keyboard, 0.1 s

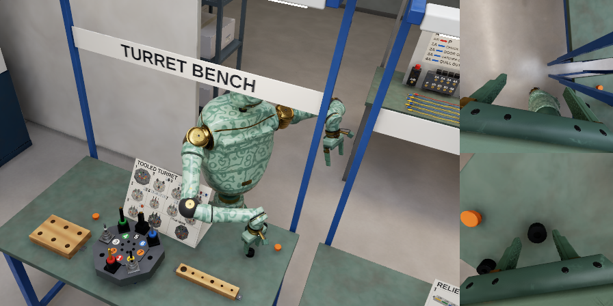R 201 1457 1132, -1 100 -1, -75 -1 -66, 60. L 593 1182 1476, 25 94 -21, -68 1 -74, 110. Base. Camera 1511, 4 63 78, 100 -7 0

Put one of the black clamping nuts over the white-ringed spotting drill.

R> a2 f9 w1
